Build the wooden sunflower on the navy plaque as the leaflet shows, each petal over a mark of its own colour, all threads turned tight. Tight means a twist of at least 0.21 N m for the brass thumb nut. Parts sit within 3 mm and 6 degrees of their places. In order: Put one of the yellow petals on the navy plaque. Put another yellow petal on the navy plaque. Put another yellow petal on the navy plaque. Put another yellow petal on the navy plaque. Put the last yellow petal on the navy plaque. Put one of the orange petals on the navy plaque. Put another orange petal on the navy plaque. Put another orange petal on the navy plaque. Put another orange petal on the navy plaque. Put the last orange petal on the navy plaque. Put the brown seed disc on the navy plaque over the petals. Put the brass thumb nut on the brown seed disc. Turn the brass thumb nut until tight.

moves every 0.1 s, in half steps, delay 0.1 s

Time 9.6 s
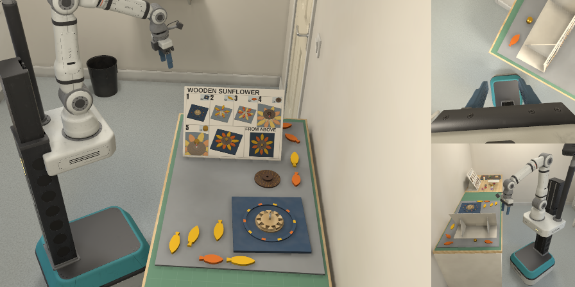C537 R462749711514599507548499412060e378661665

B523494418
B524489425
R506500496 B522485437
B516488437
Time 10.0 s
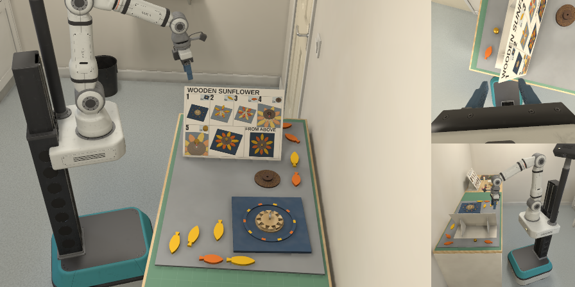C537 R486750689515599504526500403060e391661665

R486494511 B514487438
B514482451
B511483452
B508483453
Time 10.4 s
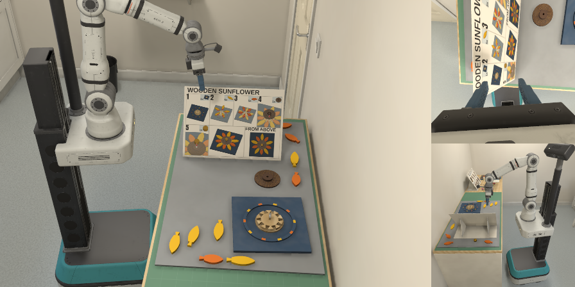C537 R499751669514599501506501400060e402661664

R491494509 B509480464
B506479472
B503480477
R492496507 B502479481
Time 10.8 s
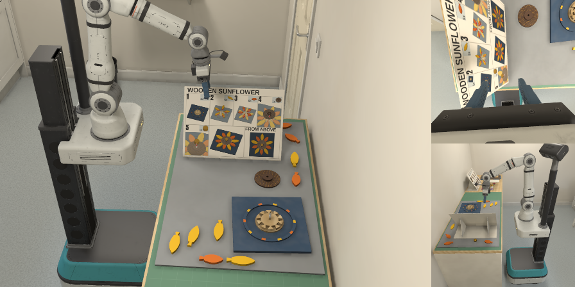C537 R502751661515599500498500400060e406661663

hold
hold
hold
hold
